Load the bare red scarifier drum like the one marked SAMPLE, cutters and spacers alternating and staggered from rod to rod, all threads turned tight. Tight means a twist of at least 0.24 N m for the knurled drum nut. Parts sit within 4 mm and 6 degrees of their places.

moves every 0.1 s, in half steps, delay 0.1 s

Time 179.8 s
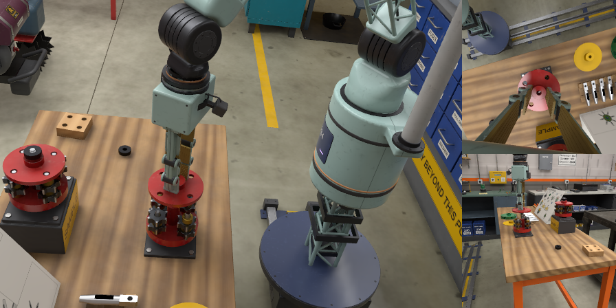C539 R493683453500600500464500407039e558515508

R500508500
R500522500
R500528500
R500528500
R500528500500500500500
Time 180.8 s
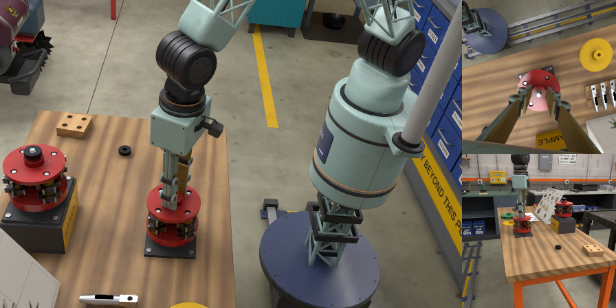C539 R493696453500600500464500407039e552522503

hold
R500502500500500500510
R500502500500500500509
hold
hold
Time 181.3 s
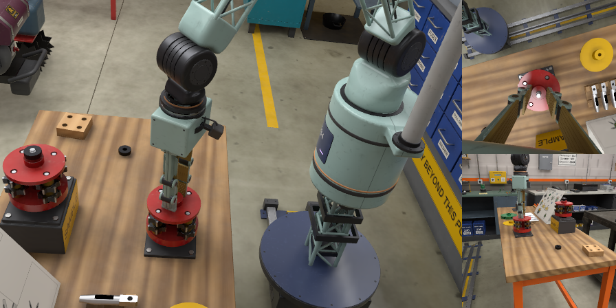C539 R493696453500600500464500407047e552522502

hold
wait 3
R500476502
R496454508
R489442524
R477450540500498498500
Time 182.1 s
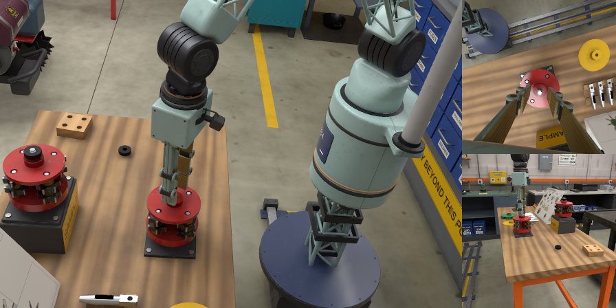C539 R493690454499600500464500407048e554520504

R463468565
R452484583500498500500
R446506593
R446518595502498500500
R446528595
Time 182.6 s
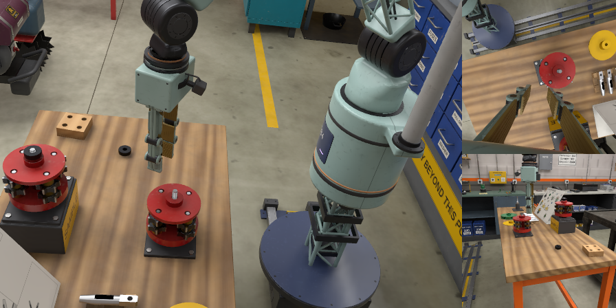C539 R481685474500600499465499406048e552515518

R448534593
R450540591502498502500
R450544589
R450548589
R450552587504498502500
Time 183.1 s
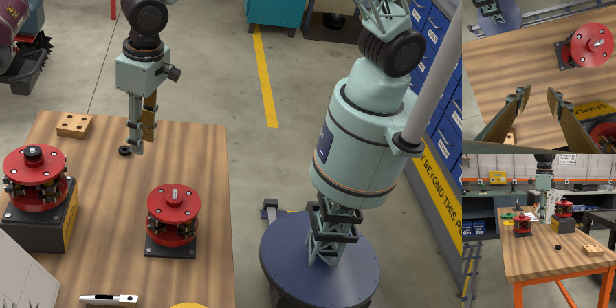C539 R467695499501600498467499406048e539520529

R452556585
R456560581
R461560571
R465558559502498504500
R479548538
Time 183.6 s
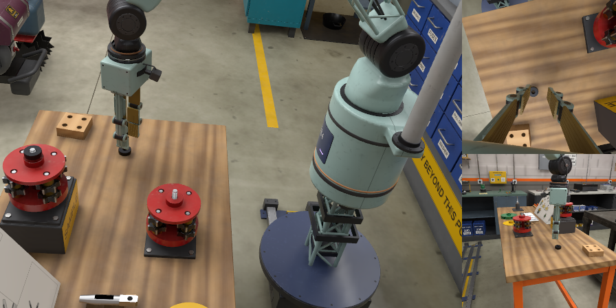C539 R455711520502600499468499405048e523530539

R488534520
R496518504
R498506500
hold
hold
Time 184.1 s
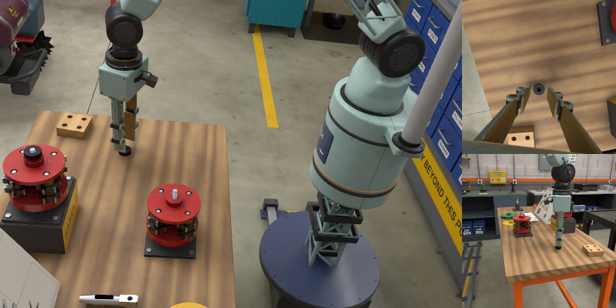C539 R453717524500600499469500405048e518535541

R500516498
R500532498
R500536500
R502526500
R500512500
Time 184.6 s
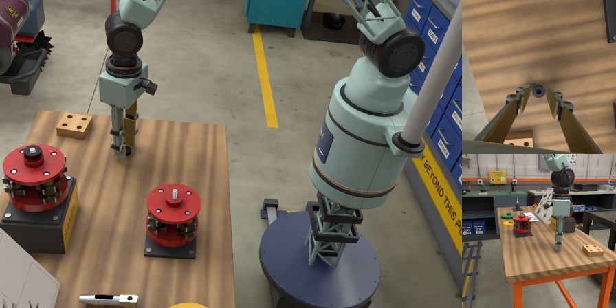C539 R453723524500600500469500405048e515538540

R500504500
hold
R500500500500500500460
R500502500500500500460
R500500500500500500460
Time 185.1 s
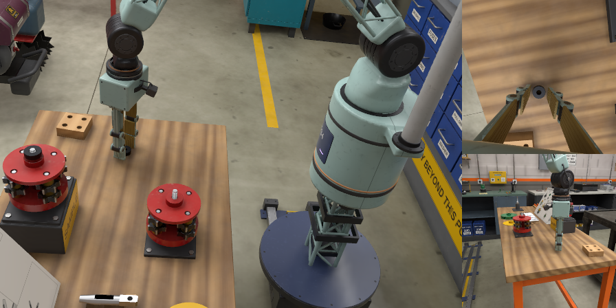C539 R453724524500600500469500405044e514539540

R500500500500500500462
hold
hold
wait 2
R506480492500494500500
R512460480500490500500
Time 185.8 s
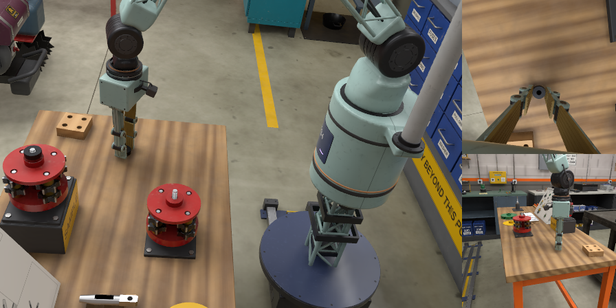C539 R453724524500600500469500405034e514539540

R523442460500486500500
R533440441500482500500
R541438429502480498500
R542442423500482498500
R542448421500482496500
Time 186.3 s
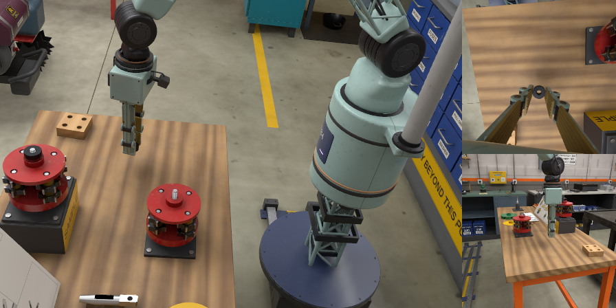C539 R461708510499600501484500401034e526529534

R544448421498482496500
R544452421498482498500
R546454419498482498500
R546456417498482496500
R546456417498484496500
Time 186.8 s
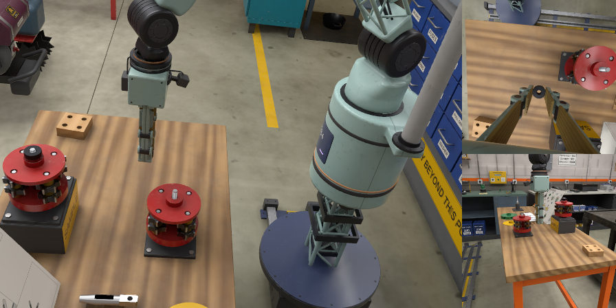C539 R473695488499600501501501400034e540520524

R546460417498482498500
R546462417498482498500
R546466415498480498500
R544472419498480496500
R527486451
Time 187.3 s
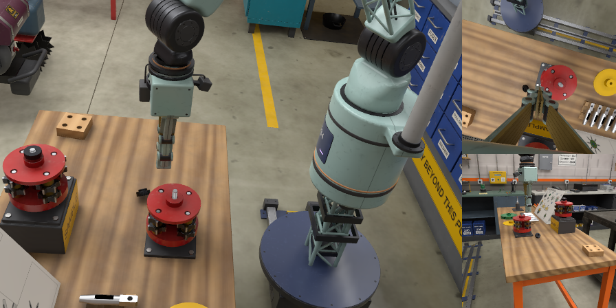C539 R486684466499600501519501402000e553515514

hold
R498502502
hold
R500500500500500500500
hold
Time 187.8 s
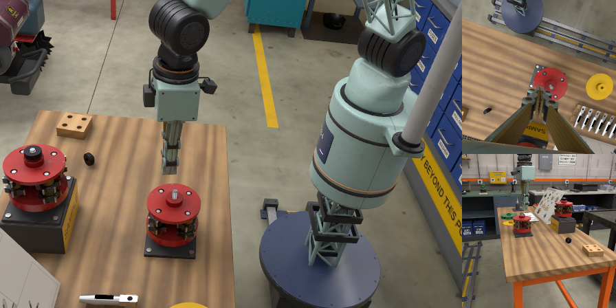C539 R488683462500600500522500402000e555515512

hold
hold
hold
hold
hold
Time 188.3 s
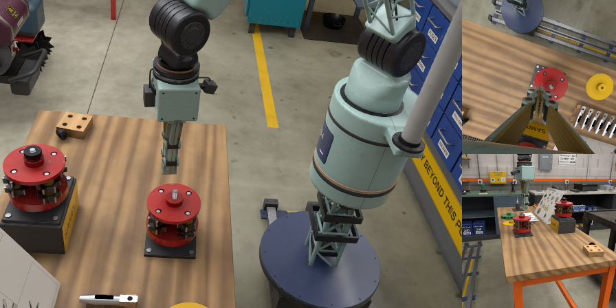C539 R488683462500600501522501402000e555515512

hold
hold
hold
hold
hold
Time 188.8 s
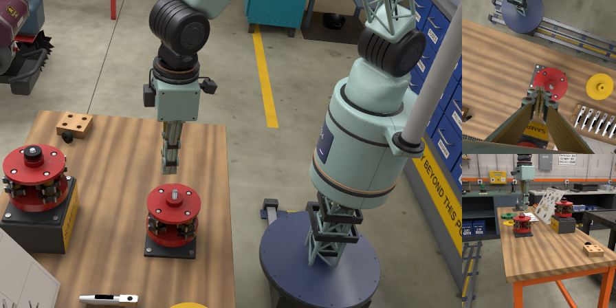C539 R488683462500600501522501402000e555515512

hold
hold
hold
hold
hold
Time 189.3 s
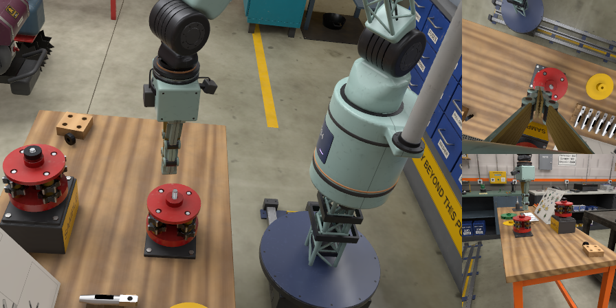C539 R488683462500600501522501402000e555515512

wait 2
R500500500500500500540
R500500500500500500540
R500500500500500500540
R500500500500500500540
R500500500500500500540
R500500500500500500540
R500500500500500500540
R500500500500500500540
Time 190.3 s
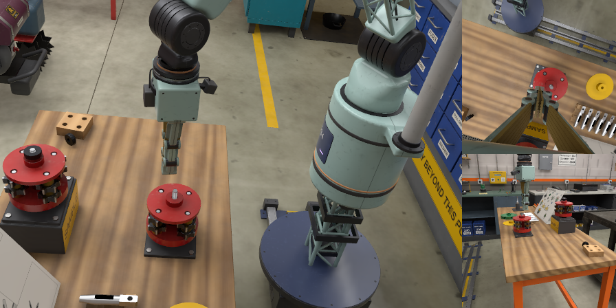C539 R488683462500600501522501402003e555515512

R500500500500500500534
hold
hold
hold
R500500500500508500500
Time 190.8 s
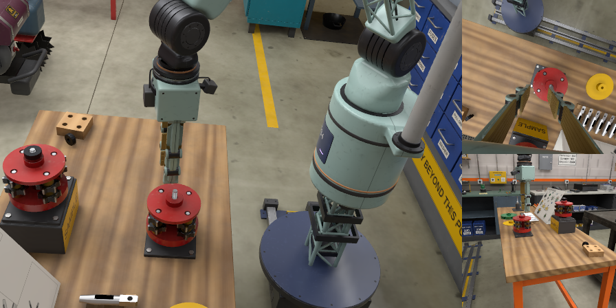C539 R488683462500600501522501402050e555515512

R498500502500518500500
R494502504500528500500
R490502506500534500500
R488504510500536502500
R486504512500538502497
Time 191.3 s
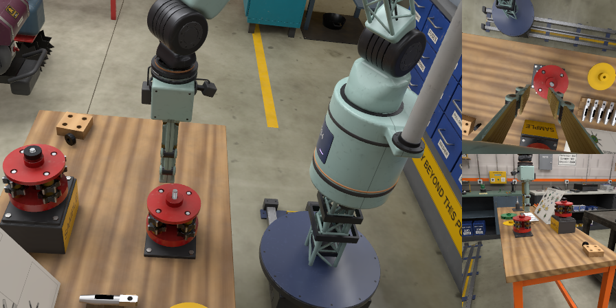C539 R487683463500600501502501400050e555516512

R484504514500538502500
R480504514500538500500
R480506516500538502500
R476506519500536502500
R476506521502536502500
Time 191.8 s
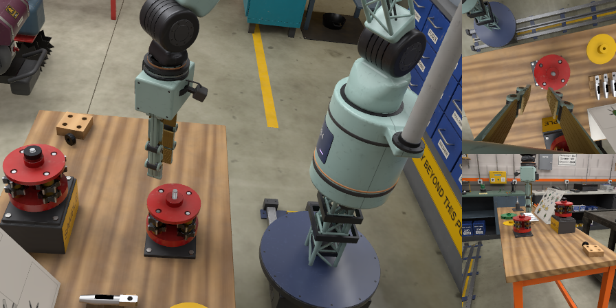C539 R482685467499600501466500406047e552517514

R474506521502538502500
R474508519502538504500
R472506523502536504500
R470508523502536504500
R471508525502538504500
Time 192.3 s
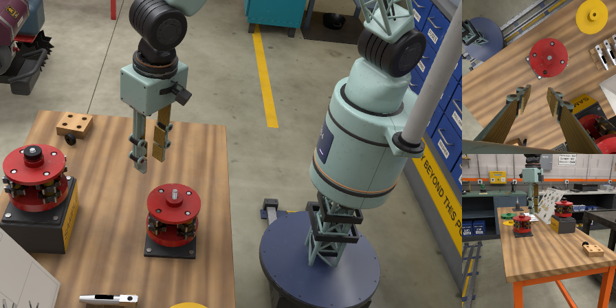C539 R475686472498600502436500423047e548519516

R471510525504538504500
R469510527504536504500
R465510527506536504500
R463508529506538504500
R463512529506538504500
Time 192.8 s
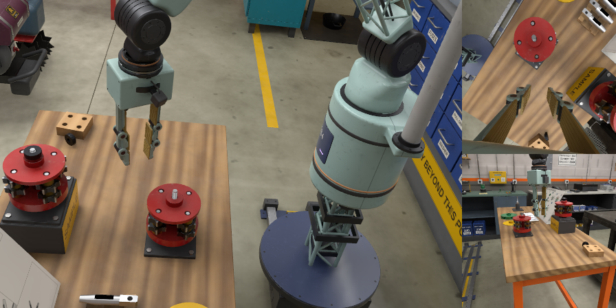C539 R467689479497600506413500451047e542522517

R463514533506536504500
R461512533508536504500
R459512533508536502500
R455514533510536502500
R453514537510536502500
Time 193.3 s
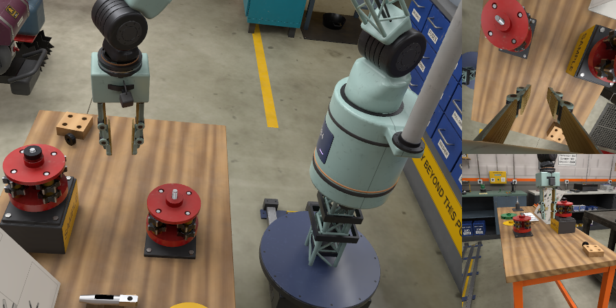C539 R456692488499599512401501484047e534528518

R453516539512536502500
R451518541514534502500
R449520543514534500500
R445520547516534500500
R441522549518534498500
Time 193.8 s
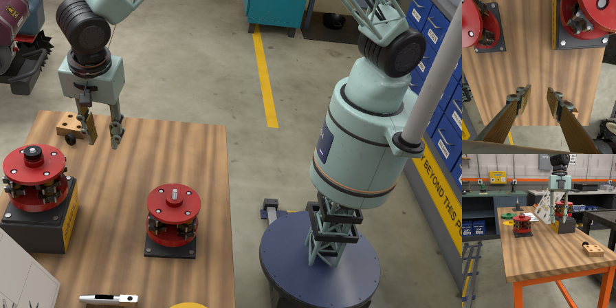C539 R443696498506597522402502518047e521539519

R437526549520532496500
R433530553522530494500
R433532555524528493500
R437532551524522491500
R445532545524516489500
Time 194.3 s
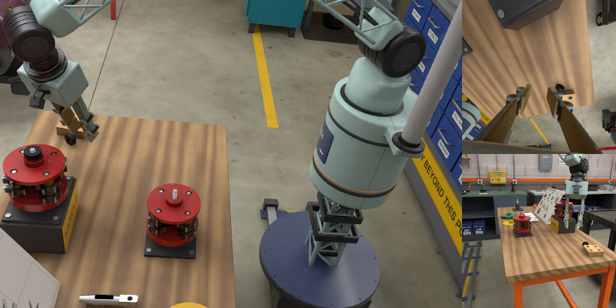C539 R426703512520592534412502548047e503563520

R449532543522512490500
R457534537522508490500
R465534531522504488500
R476530519520502490500
R488526512516500492500
